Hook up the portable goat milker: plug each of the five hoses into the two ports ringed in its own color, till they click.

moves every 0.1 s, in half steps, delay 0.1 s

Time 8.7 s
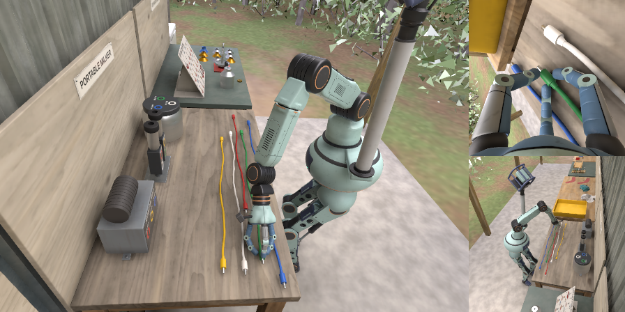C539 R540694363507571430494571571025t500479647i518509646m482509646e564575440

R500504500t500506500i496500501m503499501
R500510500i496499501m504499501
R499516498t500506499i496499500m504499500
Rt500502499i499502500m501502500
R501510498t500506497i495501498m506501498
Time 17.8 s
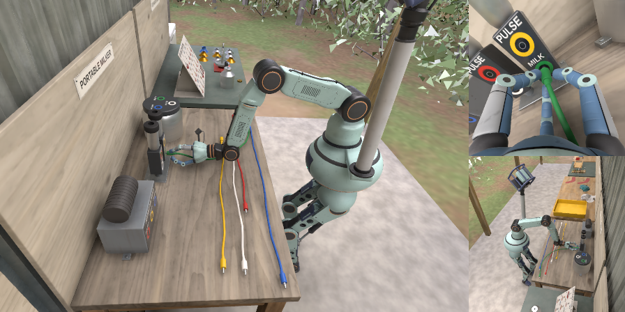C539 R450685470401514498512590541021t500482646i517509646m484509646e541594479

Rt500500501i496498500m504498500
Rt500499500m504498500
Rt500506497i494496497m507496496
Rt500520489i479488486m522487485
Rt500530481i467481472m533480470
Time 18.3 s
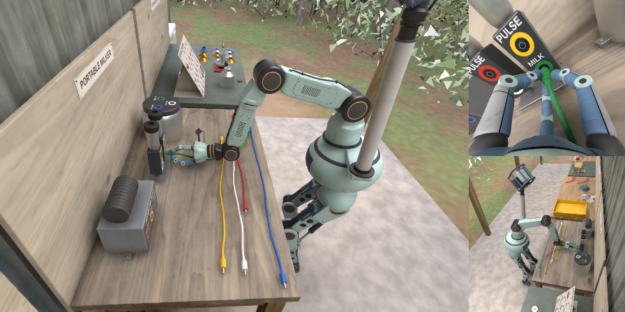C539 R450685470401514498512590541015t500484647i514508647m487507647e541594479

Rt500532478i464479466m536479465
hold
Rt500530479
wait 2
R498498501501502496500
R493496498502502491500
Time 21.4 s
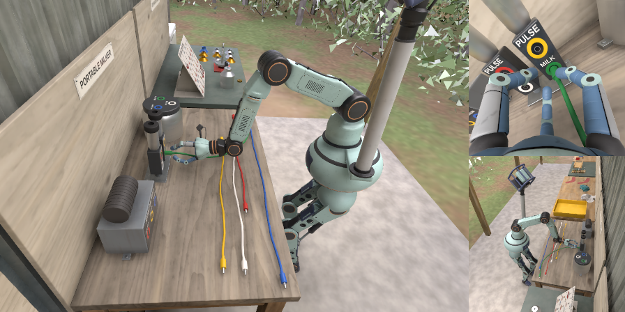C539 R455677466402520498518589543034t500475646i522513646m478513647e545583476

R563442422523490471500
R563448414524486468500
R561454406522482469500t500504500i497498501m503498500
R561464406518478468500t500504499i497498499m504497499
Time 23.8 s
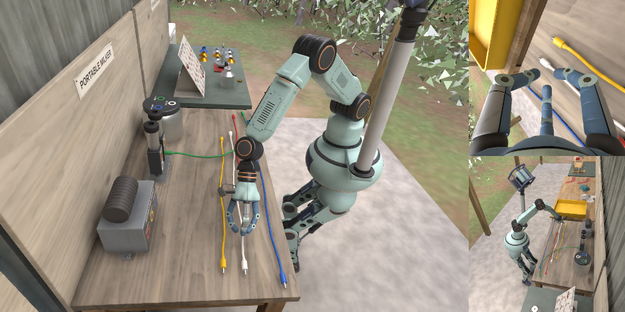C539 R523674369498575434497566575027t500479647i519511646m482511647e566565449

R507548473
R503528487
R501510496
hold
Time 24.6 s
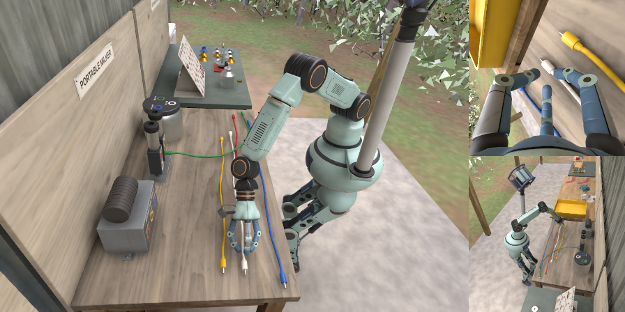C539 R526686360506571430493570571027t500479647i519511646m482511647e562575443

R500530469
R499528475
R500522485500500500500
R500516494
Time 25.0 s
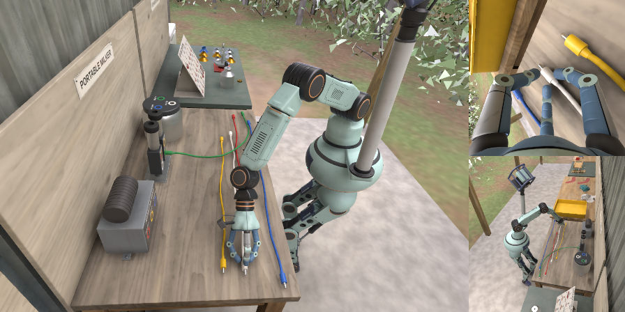C539 R526692354506571430493570571027t500479647i519511646m482511647e562581439

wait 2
Rm499502501
Ri500502501
R502506499t500505500i497500501m503500501
R502510499i496500501
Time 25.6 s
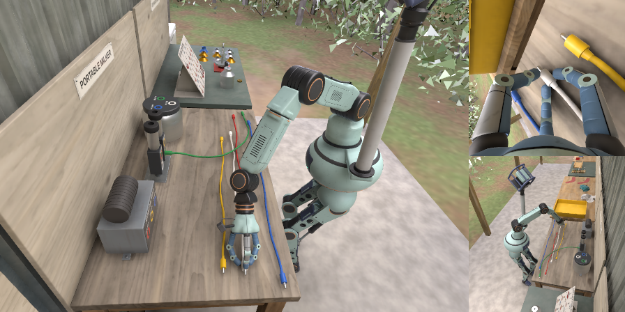C539 R526694353506571430493570571025t500479647i518509646m482509646e561583438

R499514498t500505500i496499501m504500501
R499514498t500505500i500502501m502502501
R501510498t500504498i496501499m505501499
R501500498t500508496i491499496m510499496
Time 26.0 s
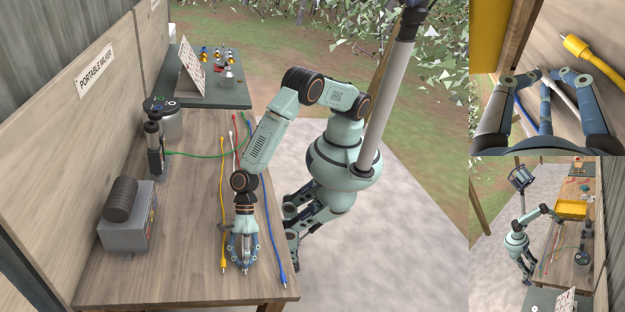C539 R526694353506571430493571570017t500483647i515505646m484505646e561584438

R499488498i491499496m508499496
R499472498i491497496m509497496
R500460500i489495495m510496495
R501472502i488494494m512495494
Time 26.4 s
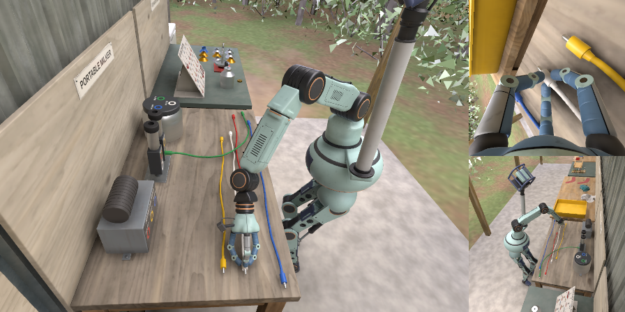C539 R526693353506571430494570571014t500487645i515507646m485507646e562581438

Rt500504498i487494493m513495493
Rt500505498i486494493m514495493
hold
hold
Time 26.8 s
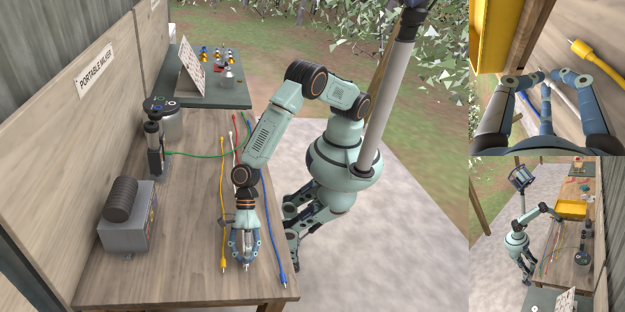C539 R526688353506571430493570571013t500487645i515506646m486506645e563579439

R498478507502502499500t500507496i483493490m517494491
R490458517502508501500t500508496i482492489m518493490
R475456544509518504500i481492488m519493489
R463466570516528504500i481492489
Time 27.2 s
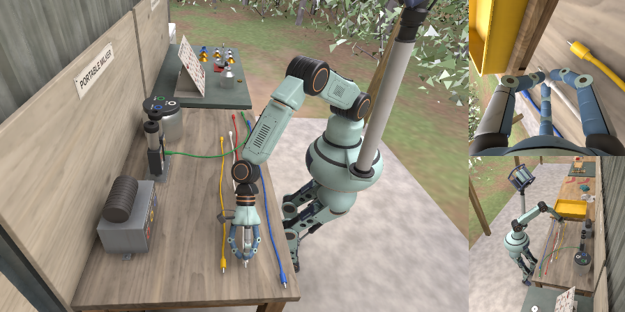C539 R525683355504572430495570572012t500488644i514506646m486506645e564575441

R455474585518538503500
R452482588518542505500
R452486590519542507500
R452490590517542508500
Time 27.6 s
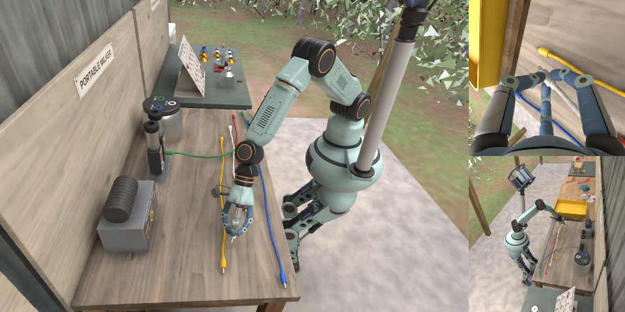C539 R515678372484579441513561578012t500488644i514506645m486506645e567564449

R453492592515542508500m520494489
R453496592515544510500
R453500592515544510500i480493489
R452500590512542513500
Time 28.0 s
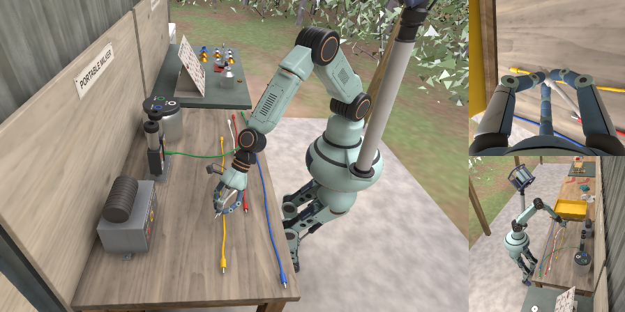C539 R504676392463583458534554577012t500488644i514506645m486506645e569558455

R452502590511542516500
R450504589509542516500t500506497i480493488
R452506588509540516500m521495488
R452508588507540519500
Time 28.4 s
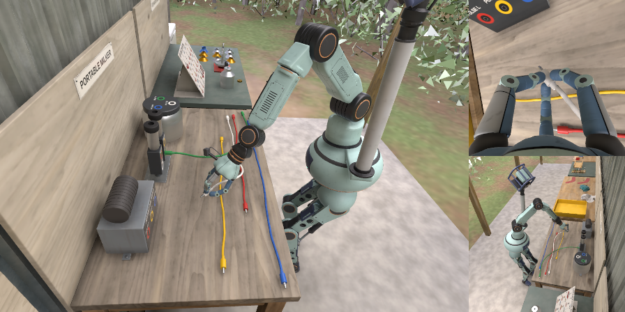C539 R492676412445581478552553567012t500489644i514506645m486506645e569557458

R450510589508540521500
R449512587506540521500
R444512584504538522500
R441514579503536524500
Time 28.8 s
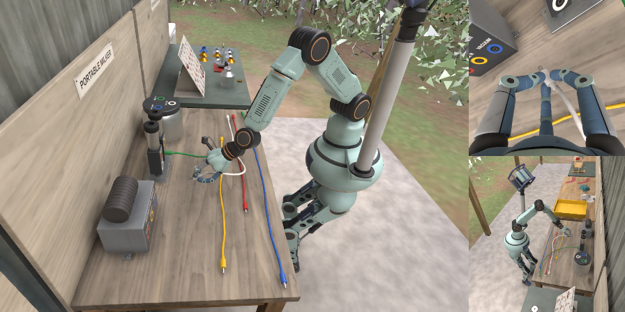C539 R482677429432573498561558554012t500489644i514506645m486506645e564561460

R436516570502530522500m521496488
R436518553501524518500i479493488
R442518531501514512500
R451516511500506508500t500505498
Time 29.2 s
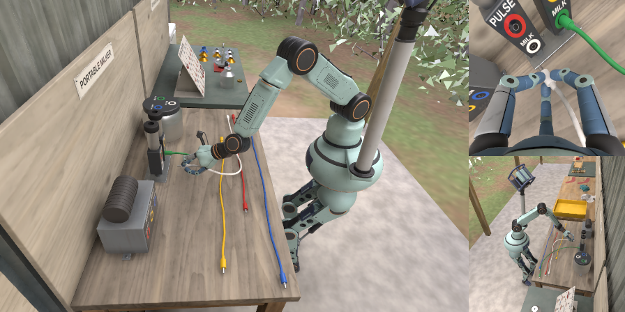C539 R466680447423561517562568538012t500489644i514506645m486506645e556570461

R471510502
R487504499m521497489
Ri479494488
hold
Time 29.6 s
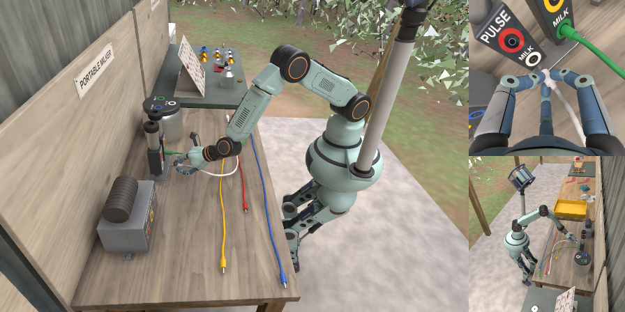C539 R459682448421558520561571536012t500489644i514506645m486506645e553575460

Ri480494488
Rm522497488
Rt500504498
Ri479494488
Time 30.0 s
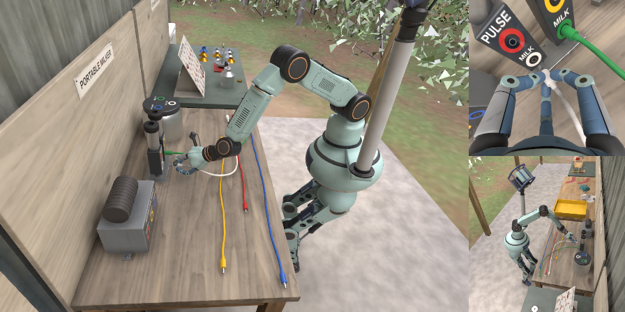C539 R459682448421558520561571536012t500489644i514507645m486506645e553575460

R496500499500498500500
R489500499499496498500
R484500500499496498500
R482498501500496500500t500503499
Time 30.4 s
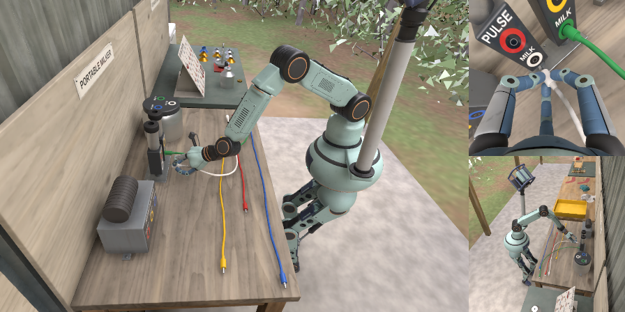C539 R458682448421558518561570537012t500489644i514507645m486506645e553576461

R484498500500496500500
R485500500
R487502499
R489504499
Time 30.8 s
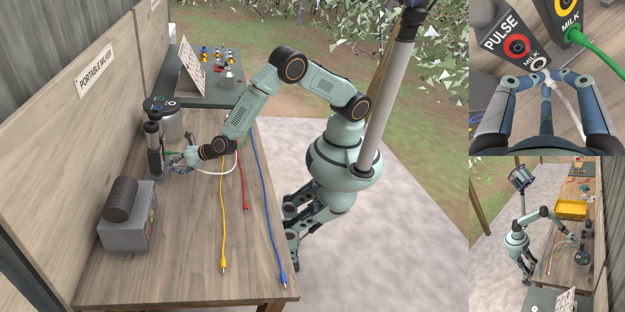C539 R454682448421559517560570539012t500489645i514507645m486506645e552577462

R491504498
R491502498m522497488
R494500500t500503499
hold
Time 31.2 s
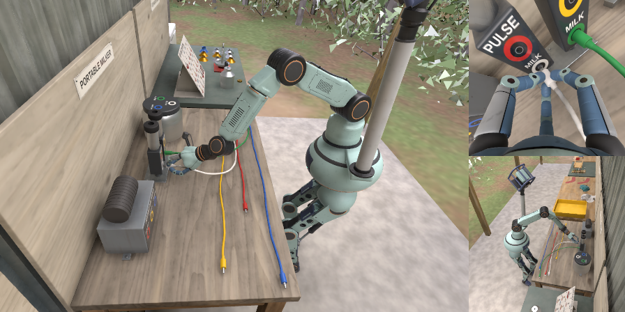C539 R452682448421558517560570538012t500489645i514507645m486506645e551579462

Rm523497487
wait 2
R494500500
R489498499
R487498499t500502499
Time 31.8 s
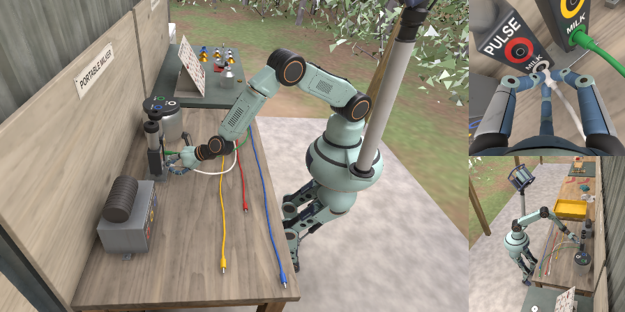C539 R452682448421559517560570539012t500489645i514508645m486507645e551579462

R487500499
hold
hold
hold
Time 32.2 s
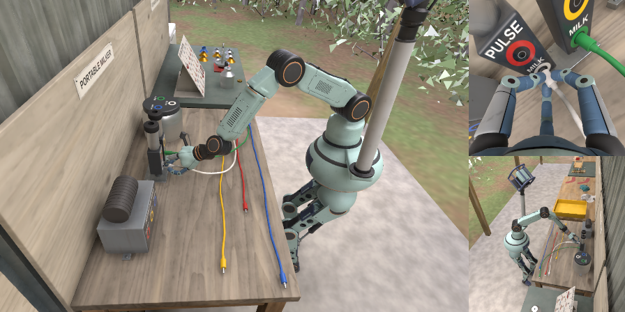C539 R450682448421559517560570538012t500490644i514508645m486508645e550580462

R501500502499496513500t500501500i489496495m511497495
R503502503499490525500t500501500i499500500m501500500
R504502501498488530500t500498500i502501500m498501500
R504502501498488530500t500496500i503502500m497502500
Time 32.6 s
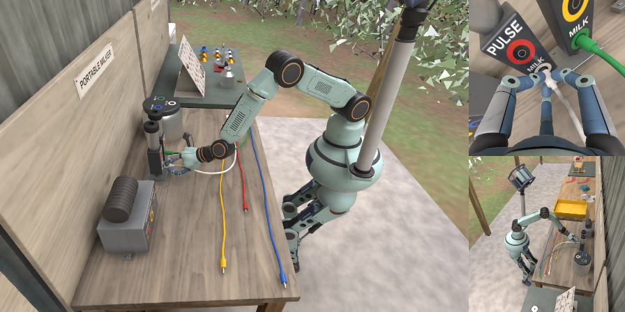C539 R451682448415551514552575540013t500489645i515508646m485507646e550580462

R504506501498488530500t500491501i505503500m496503500
R504508501496488530500t500491501i505503500m495504500
R507510502496488532500i502502501m497503501
R507512504498490530500t500496501m499501501
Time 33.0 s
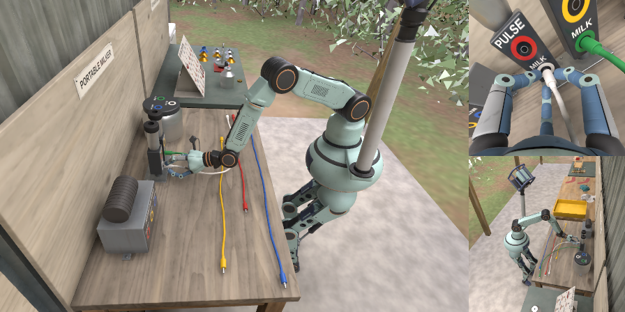C539 R451683448404529504528587542027t500481645i520511646m480511646e547586463

R505510505498492523500i500500501
R503506503498494515500t500498501
R502504501500496508500
hold
